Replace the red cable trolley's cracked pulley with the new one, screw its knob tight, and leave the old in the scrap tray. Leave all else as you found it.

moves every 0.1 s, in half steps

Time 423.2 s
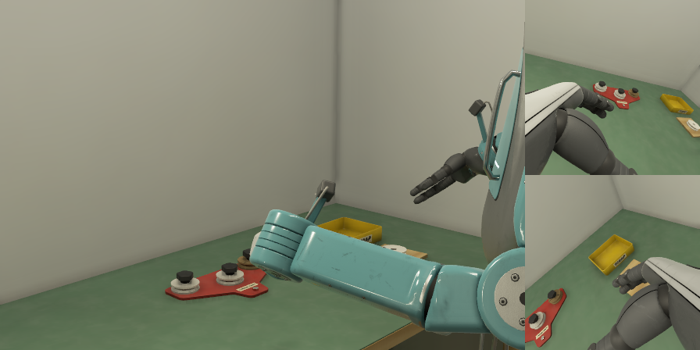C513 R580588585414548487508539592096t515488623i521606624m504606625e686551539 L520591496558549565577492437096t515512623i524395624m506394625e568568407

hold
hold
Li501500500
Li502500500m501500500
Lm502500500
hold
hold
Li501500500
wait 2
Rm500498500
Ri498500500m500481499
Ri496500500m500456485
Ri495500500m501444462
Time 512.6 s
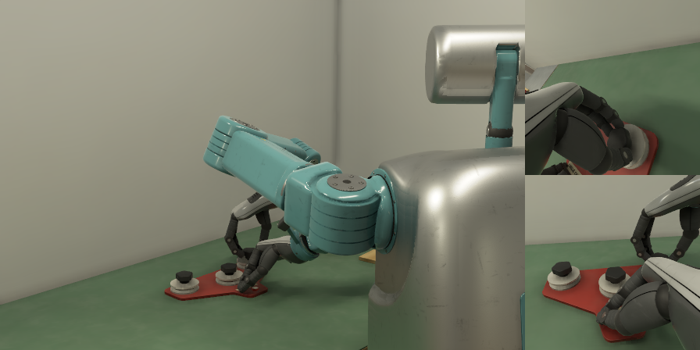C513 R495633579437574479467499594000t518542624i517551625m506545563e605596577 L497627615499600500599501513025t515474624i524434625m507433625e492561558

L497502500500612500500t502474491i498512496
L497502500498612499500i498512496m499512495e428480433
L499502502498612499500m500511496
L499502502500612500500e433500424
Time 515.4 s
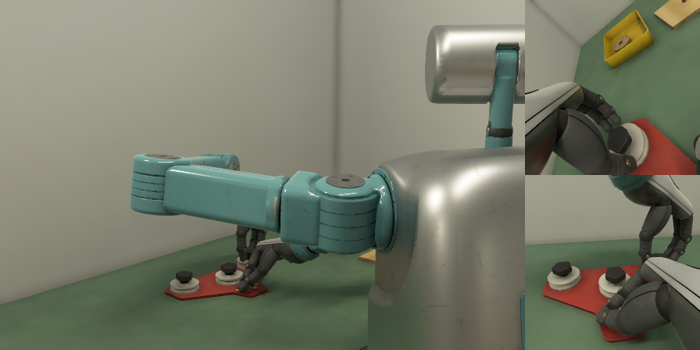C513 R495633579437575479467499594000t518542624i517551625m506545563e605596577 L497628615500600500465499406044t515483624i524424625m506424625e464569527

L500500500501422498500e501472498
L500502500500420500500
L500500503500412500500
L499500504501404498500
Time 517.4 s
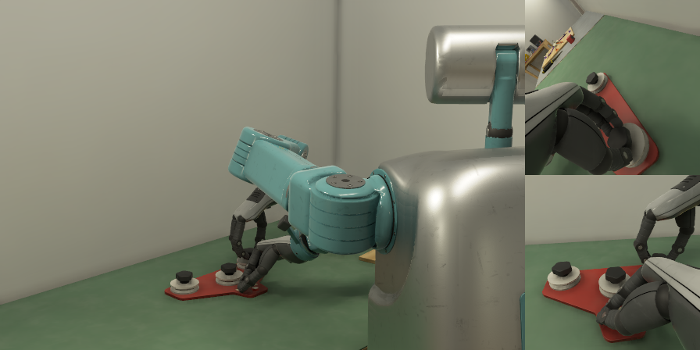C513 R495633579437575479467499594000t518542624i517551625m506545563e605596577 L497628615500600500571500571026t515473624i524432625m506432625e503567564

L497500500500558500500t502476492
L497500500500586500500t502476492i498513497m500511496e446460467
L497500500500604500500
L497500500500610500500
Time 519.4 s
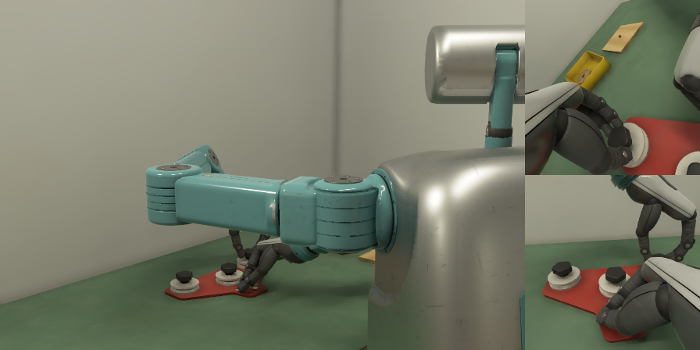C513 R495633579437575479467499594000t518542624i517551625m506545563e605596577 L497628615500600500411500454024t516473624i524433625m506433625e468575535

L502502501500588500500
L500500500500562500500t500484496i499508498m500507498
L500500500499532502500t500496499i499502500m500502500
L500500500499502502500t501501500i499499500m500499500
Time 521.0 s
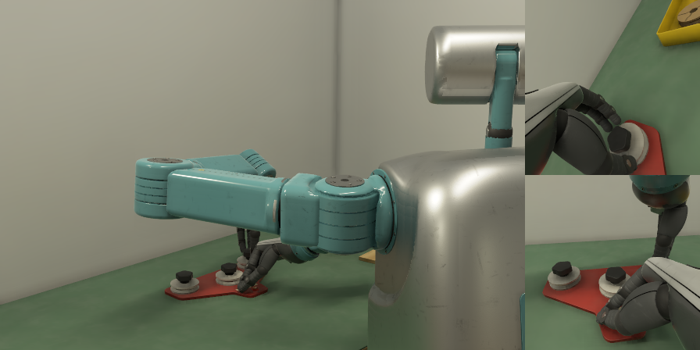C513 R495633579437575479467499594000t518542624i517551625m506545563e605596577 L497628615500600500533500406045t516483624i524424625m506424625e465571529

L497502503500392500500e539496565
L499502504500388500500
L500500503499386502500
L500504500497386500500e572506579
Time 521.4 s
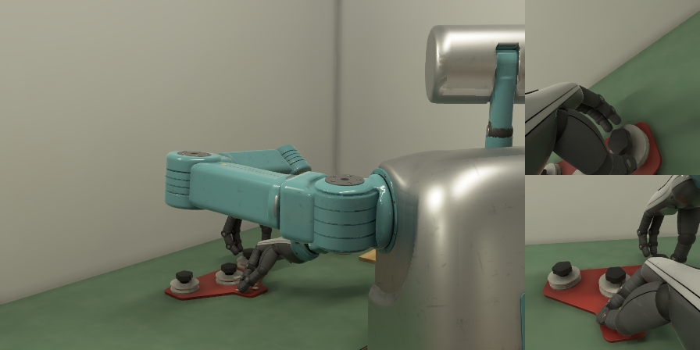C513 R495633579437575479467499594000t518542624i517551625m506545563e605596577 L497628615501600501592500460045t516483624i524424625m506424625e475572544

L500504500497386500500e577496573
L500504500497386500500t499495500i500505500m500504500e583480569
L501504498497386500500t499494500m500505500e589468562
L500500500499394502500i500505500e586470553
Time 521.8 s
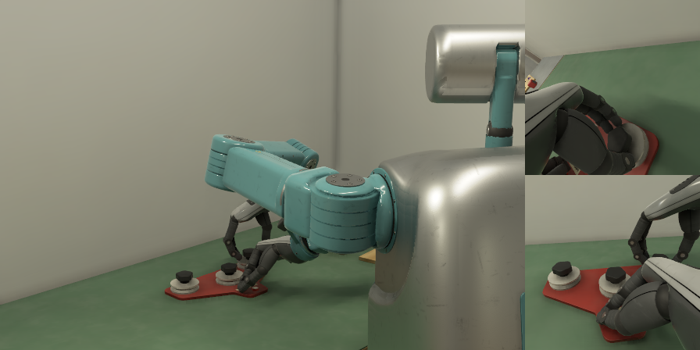C513 R495633579437575479467499594000t518542624i517551625m506545563e605596577 L497628615500600500591500541036t515479624i524428625m506427625e492568558

L499498502499416502500t500495500i500505500m500505500e571486537
L499498502500444500500t500496500i500505500m500505500
L499500502500472500500t500496500i500505500m500505500e526502512
Lt500496500i500505500m500505500
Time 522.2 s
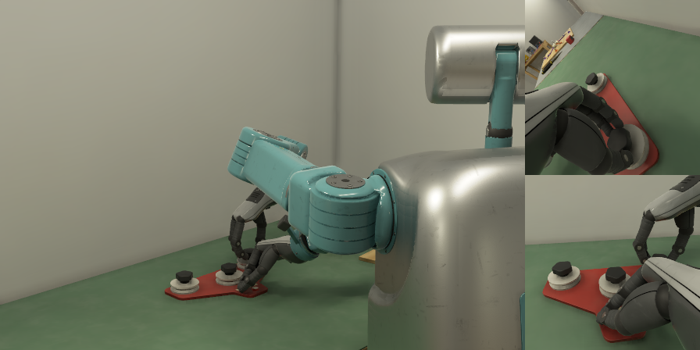C513 R495633579437575479467499594000t518542624i517551625m506545563e605596577 L497628615500600500571500571028t515476625i524433626m506432625e502567564

Lt500501500i500505500m500501500
Lt501492499i499504499m500504499
L499502502500512500500t502482495i498508497m500508497
L500502503500540500500t503475493i498510497m499510496
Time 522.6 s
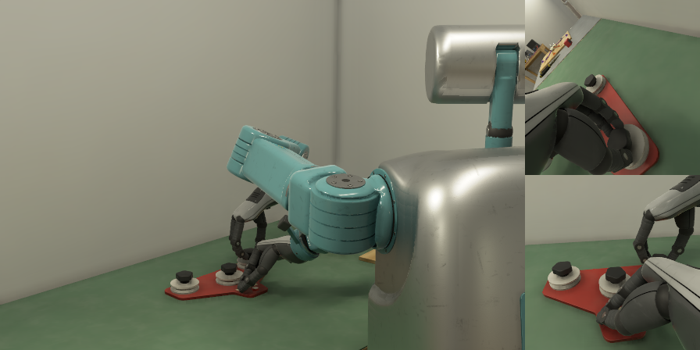C513 R495633579437575479467499594000t518542624i517551625m506545563e605596577 L497628615499600500576501565026t515475624i524434625m506433625e502566564

L499502502500568500500t502481495i499508498m499508497
L499500502500592500500i499509497m500509496e440462462
L499500502500606500500t501479494i499511497m500510496
L499500502500612500500t502476492i498512496m500511495
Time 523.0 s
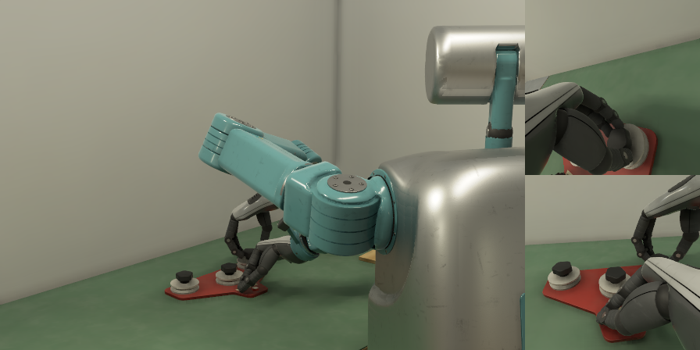C513 R495633579437574479467499594000t518542624i517551625m506545563e605596577 L497628615499600500600501501025t515474624i524435625m506434625e490560556

L499500502500612497500t502475491e427474435
L500500500500612497500
L500500500500612500500m500511496e433492427
L499500502500612500500
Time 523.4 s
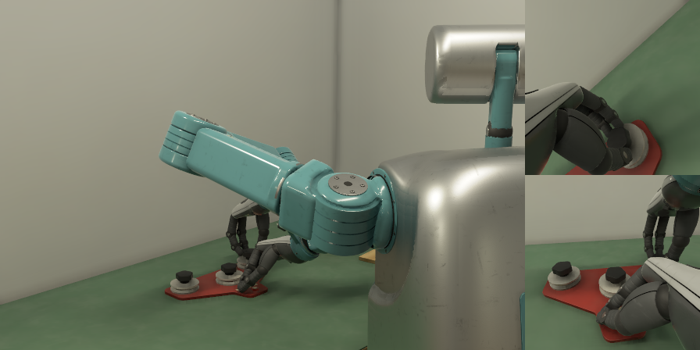C513 R495633579437575479467499594000t518542624i517551625m506545563e605596577 L497628615499600500568500426024t515473624i524434625m506433625e475556542

L499500502500608500500
L499500502501598498500e460510442
L499500502500590497500
L499500502498582499500t501477492i498513496
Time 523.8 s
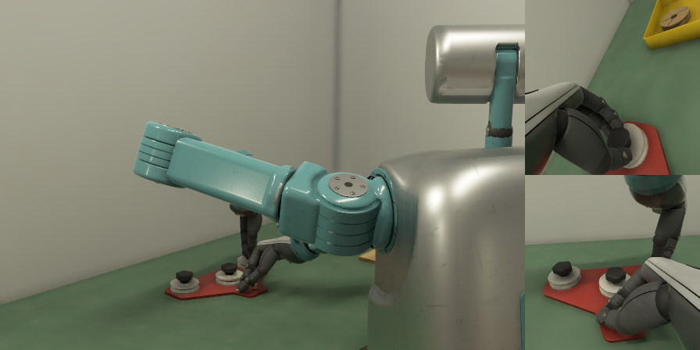C513 R495633579437575479467499594000t518542624i517551625m506545563e605596577 L497628615500600500503500400024t515473624i524434625m506433625e466558529

L497500500498574499500
L499500502500568500500
L497500503500570500500e495544503
L497500503500574500500e498564512
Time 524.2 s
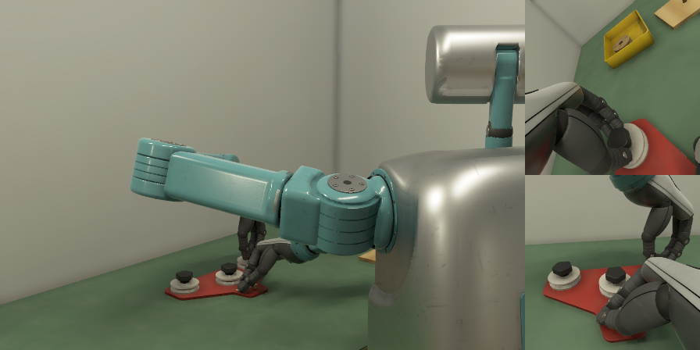C513 R495633579437575479467499594000t518542624i517551625m506545563e605596577 L497628615500600500453500412024t515474624i524434625m506434625e465564528

L499500502500578500500e507566522
L499500502500586500500e523564544
L499500502500600500500
L499500502500598500500
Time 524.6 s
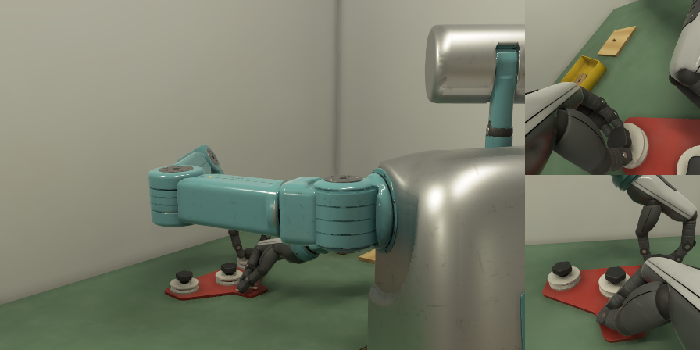C513 R494633580437575479467499594000t518542624i517551625m506545563e605596577 L497628615500600500408500460024t515474624i524434625m506434625e469576536

L502500501500580500500
L502500501499552502500t500488497i499506498m500506498
Lt499500500i500500501m500501500
L499500502499490502500t500501500i500499500m500499500
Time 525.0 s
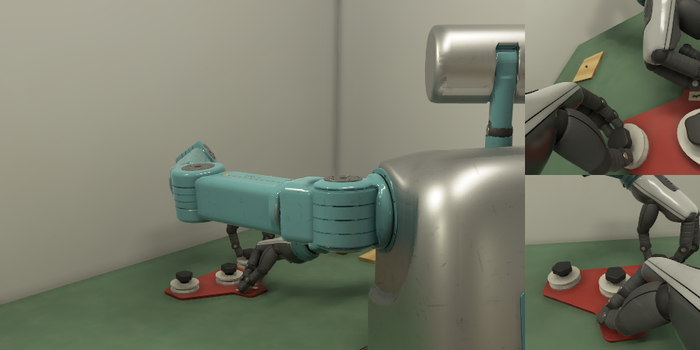C513 R495633580437575479467499594000t518542624i517551625m506545563e605596577 L497628615501600500401501488027t515476624i524433626m506433625e478578547

L499500502499460502500t500501500i500498500m500498500
L499502502499432502500t500501500i500498500m500497500
L497502500499408502500t500502500i500497500m500497500e443486422
L498502499500400500500t500507500i500492500m500492500
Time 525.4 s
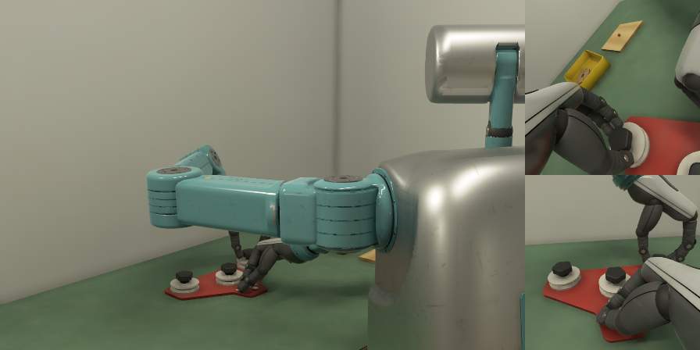C513 R494633580437575479467499594000t518542624i517551625m506545563e605596577 L497628616499600500416499446031t515477624i524431626m506430625e469577535

L500500497501408498500
L501502498501416498500t500505500
L500502500500420497500t500501500e488474477
L500502500500420497500
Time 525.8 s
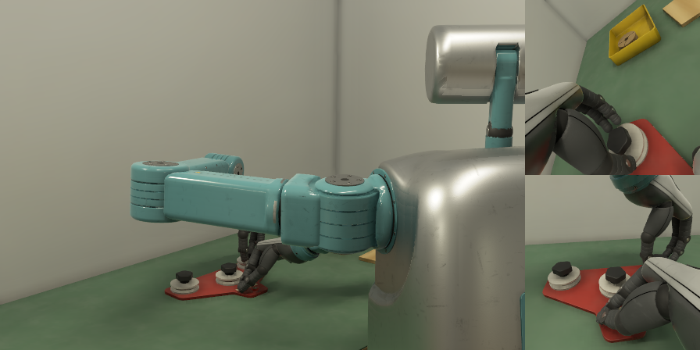C513 R495633580437575479467499594000t518542624i517551625m506545563e605596577 L497628615500600500472500404044t515483624i524424626m506424625e463572526

L500500500500418500500
L500500503500412500500
L499500504501404498500
L497502503500396500500
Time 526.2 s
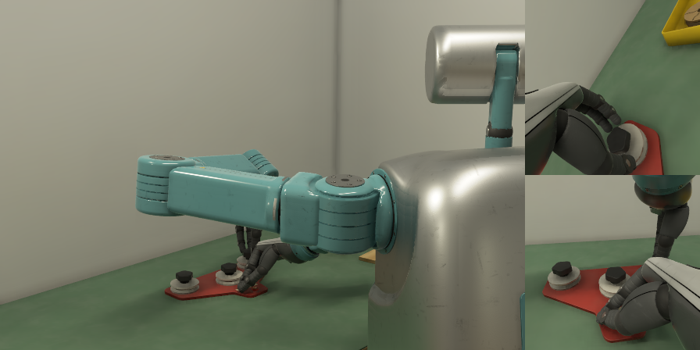C513 R494633580437575479467499594000t518542624i517551625m506545563e605596577 L497628615501600500538500407044t515483624i524424626m506424625e465570530

L499502502500388500500
L500502503500386500500
L499502502499386502500e566504580
L499502502499386502500
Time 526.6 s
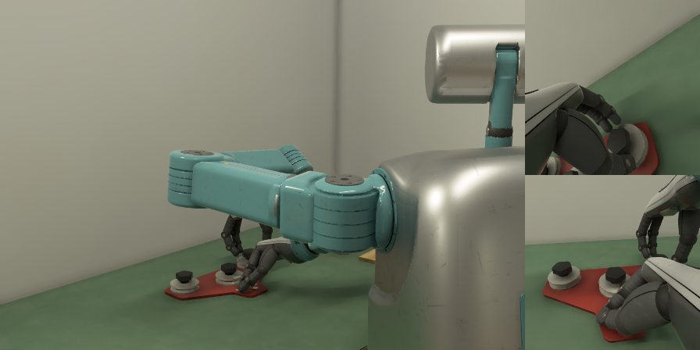C513 R494633580437575479467499594000t518542624i517551625m506545563e605596577 L497628615500600501594500466044t515483624i524424626m506424625e476572545

L500502500497386500500t500499500i500501500e580494573
L501506498496386499500t500495500i500506500m500505500e586474568
L500502500497386500500e590466561
L500500500499400502500t500495500i500506500e583474547
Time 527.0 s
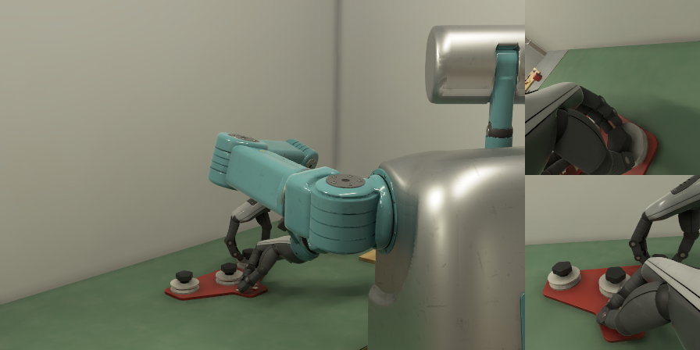C513 R495633580437575479467499594000t518542624i517551625m506545563e605596577 L497628615500600500593500538036t515479624i524428626m506427625e493568559

L500498500499424502500t500496500i500506500m500505500
L500498500500454500500t500496500i500506500m500505500
L500502500500480500500t500496500i500506500m500505500
L500502503500496500500t500501500i499501500m500505500
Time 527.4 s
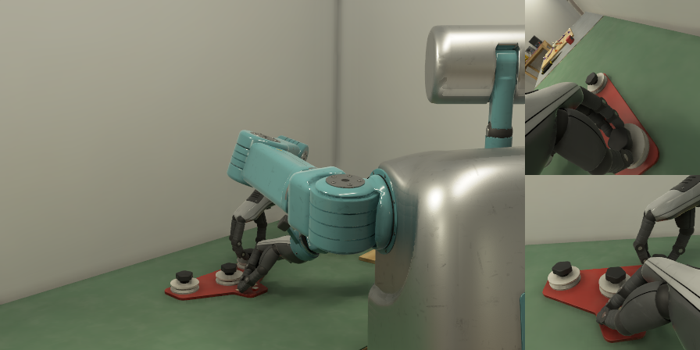C513 R494633580437575479467499594000t518542624i517551625m506545563e605596577 L497628615499600500571500570028t515476625i525433626m506432626e502568564

Lt500499500i499503499m500501500
Lt501489498i498508498m500505498
L499502502500518500500t503475492i498514495m500511495e490484494
L499502502500544500500t504463485i497521493m500518492
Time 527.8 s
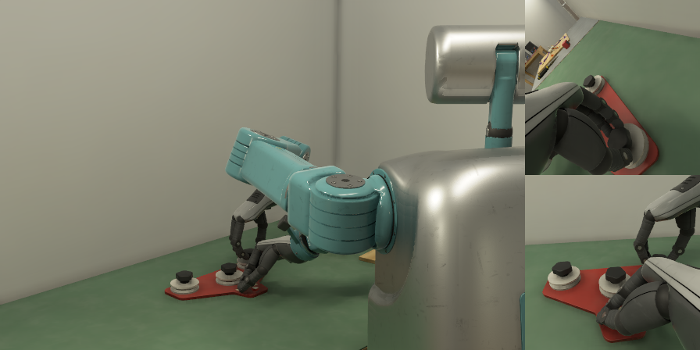C513 R495633580437575479467499594000t518542624i517551625m506545563e605596577 L497628615499600500578500563025t515474624i524434626m506434625e501567563

L499502502500572500500t504465486m500517493
L499500502500592500500t502474491i497516495m500513495
L499500502498602499500t503470489i497518494m499515494e437468457
L499502502498604499500t504466486i497520493m499516493
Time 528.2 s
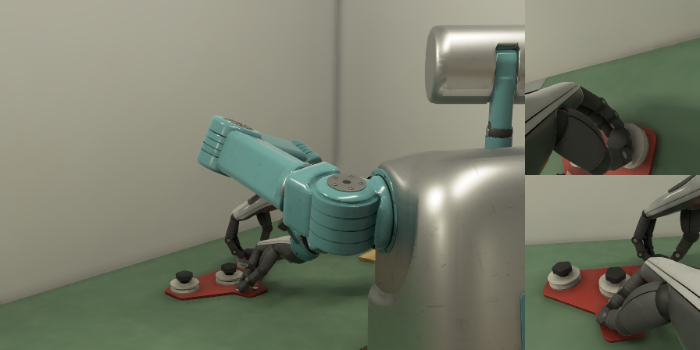C513 R495633580437575479467499594000t518542624i517551625m506545563e605596577 L497628615499600500600501500024t514473624i525435626m506434625e490561556

L499502502500604500500t505463483i497521492m499518492e431476439
L499500502501606498500i496521492
L500500503498606499500
L500500503498604499500e439500427
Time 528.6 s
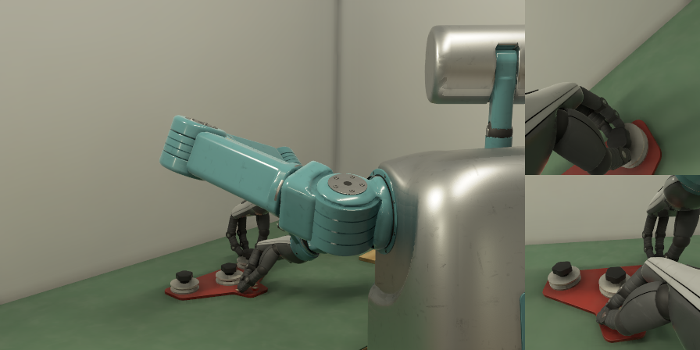C513 R495633580437575479467499594000t518542624i517551625m506545563e605596577 L497628615500600500571500429023t514473624i525435626m506434625e475558542

L499500502501604498500
L499500502501606498500
L499500502500596500500e472504455
L500500503500578500500
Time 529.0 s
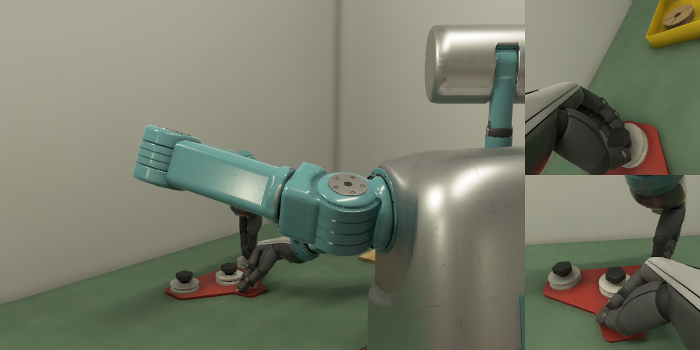C513 R495633580437575479467499594000t518542624i517551625m506545563e606596577 L497628615499600500506500400023t515473624i525435626m506434625e466559529

L500500503498566499500
L497500503498560499500t504470488i497518493m500514494
L497500503501554498500m500513494
L497500503501548498500t501466486i496520493m500514494
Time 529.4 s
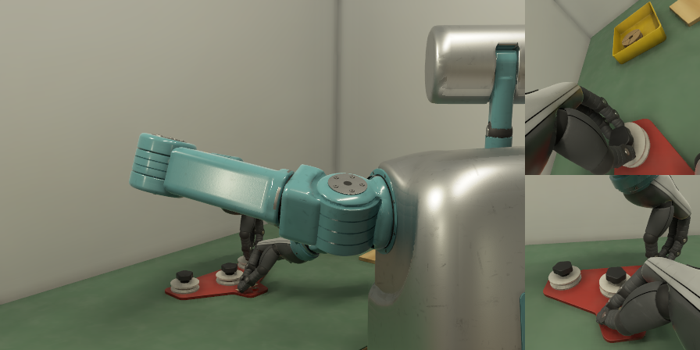C513 R495633580437575479467499594000t518542624i517551625m506545563e605596577 L497628615501600500469500405023t520474624i525434626m505436624e465562527

L497500503500544500500t499462483i496522492m500515493
L499500502502538501500
L499500502502532501500t495463483i497523491
L499500502500526500500
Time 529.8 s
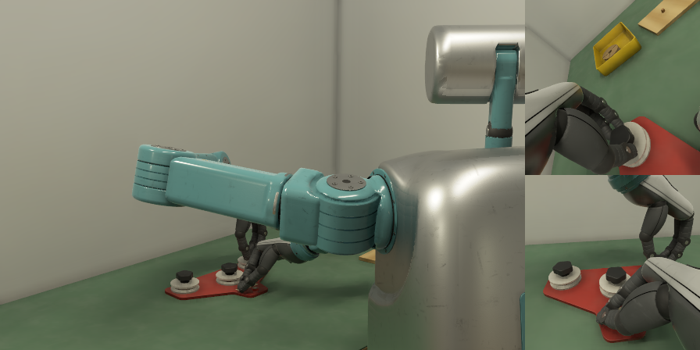C513 R495633580437575479467499594000t518542624i517551625m506545563e605596577 L497628616500600500443500418023t523473624i524434626m505437624e465566529

L499500502500518500500
Lt493463483m500513494
hold
Lt492463483
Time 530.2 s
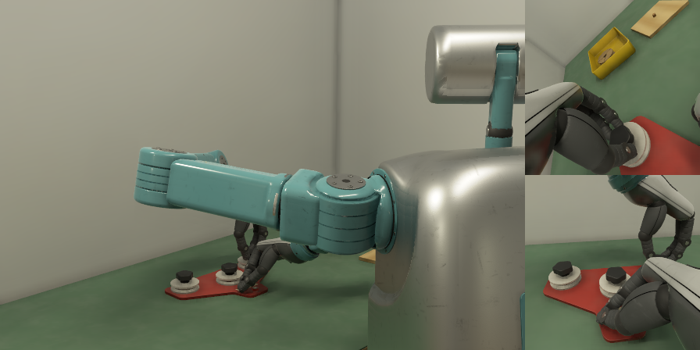C513 R495633580437575479467499594000t518542624i517551625m506545563e605596577 L497628616501600500439501421023t523473624i524434626m505437624e465567529

Lt494464485i497522492
L499500502499496502500t495482495i499511497m501506498
L500498500499490502500t501500500i501500500m501500500
L501498498499484502500t500501500i500499500m500499500
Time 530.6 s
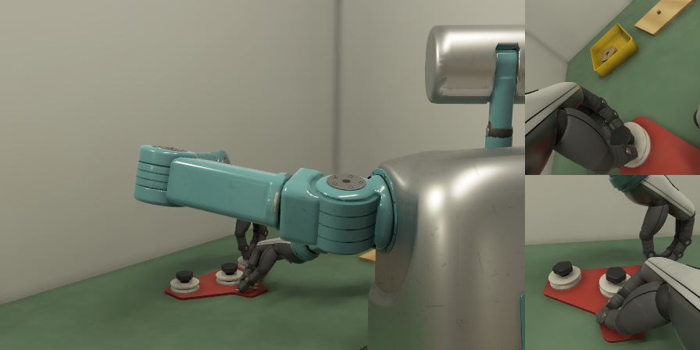C513 R495633580437575479467499594000t518542624i517551625m506545563e605596577 L497628616500600500444500417026t523475624i524433626m505435625e465567529

L503500497500482500500t500501500i500498500m499499500e498484493
R502496501 L503482497500482500500t500501499i499498499m499499499
R503468503 L501458498500482500500t500502499i500497499m500497499
R513432506 L499438489500478500500t497508500i500492500m501491500
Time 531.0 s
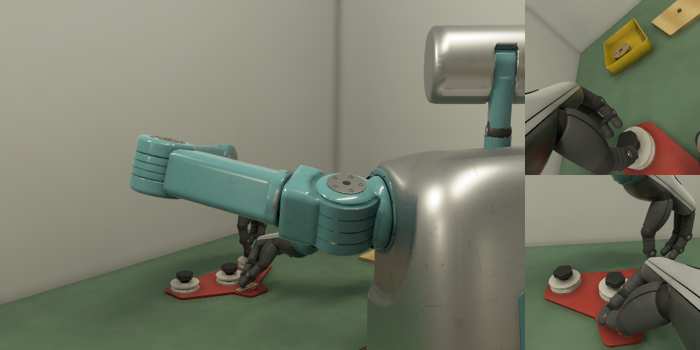C513 R495629580438575479467500595000t517542624i517551625m506545563e605595578 L497622615500600500456500410030t522477624i524430625m505433624e465562527

R533412510e527454533 L496430473500474500500t495507501i500492501m501489501e490462462
R554412517t500511496i502489496m500499501e545436546 L490434447500472500500t494506501i500494500m501492501e482466440
R570424523t499483503i499517503m500499505e562434550 L487442420498468499500t496508500i500492500m501491500
R571438524t498455501i497546501m500499507e566448543 L486454415498470499500t497512500i500489500m501488500
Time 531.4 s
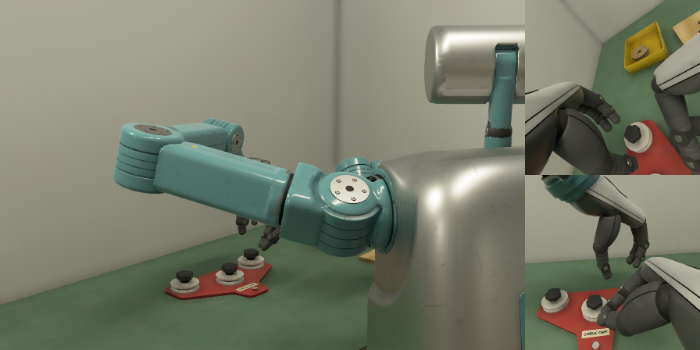C513 R505613583437575479468499595000t516541625i517552626m506544564e615583586 L495610605500600500474500403047t517484625i524422626m506422625e461556515

R561452521t499450499i497552498m500498509e558450531 L487464429499476502500t498516500i500484500m501484500
R541470514t500460496i500540495m500498505e537456518 L492478454499484502500t499518500i500483500m500482500
Rm500500505 Lt500518499i500486500m500482500
R503498503 Lt500514498i500490499m500486500
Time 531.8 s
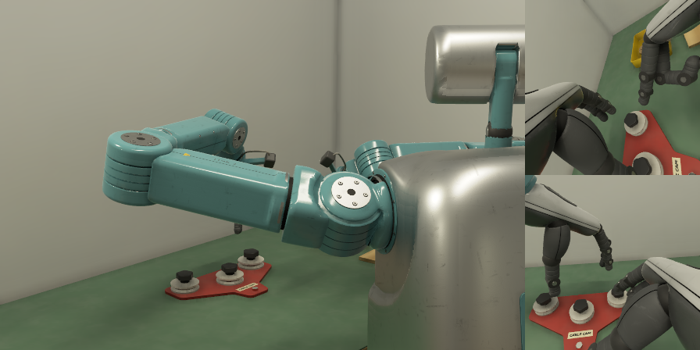C513 R514606586437575479468499595066t515491624i515601625m506542572e623575591 L494604594499600501486500401088t515505625i524401626m506402626e459557504

Li500493498
L500500500
Rt500499500
hold
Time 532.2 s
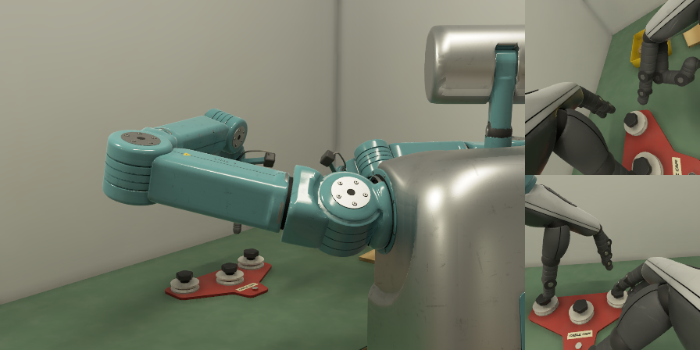C513 R514606586438575479467500595070t515488623i516601625m506544574e623575591 L494604594500600500486500401096t515512623i524399626m506394626e459557505

L500498497
hold
hold
hold
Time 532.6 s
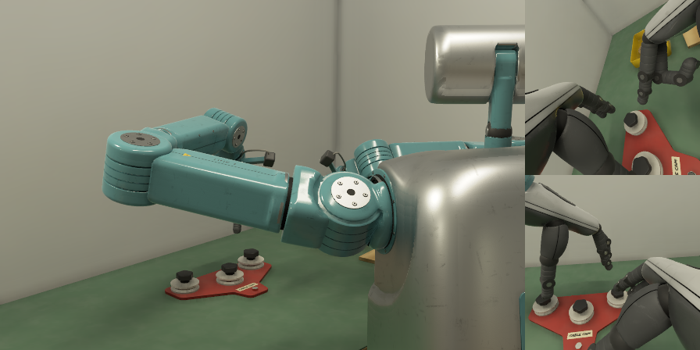C513 R514606586438575479467500595070t515488623i516601625m506544574e623575591 L494604594500600500486500401096t515512623i524399626m506394626e459557504

hold
hold
hold
hold
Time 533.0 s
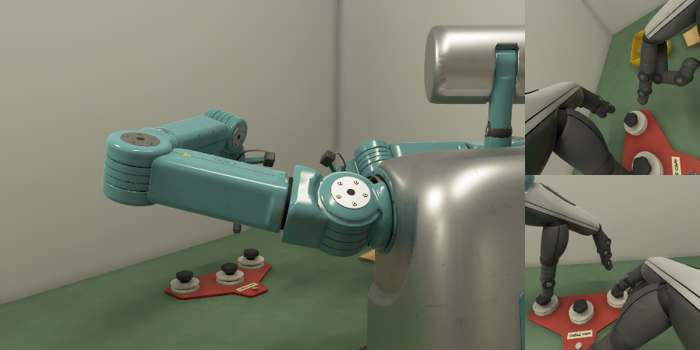C513 R514606586438575479467500595070t515488623i516601625m506544574e623575591 L494604594500600500486500401096t515512623i524399626m506394626e459557504

hold
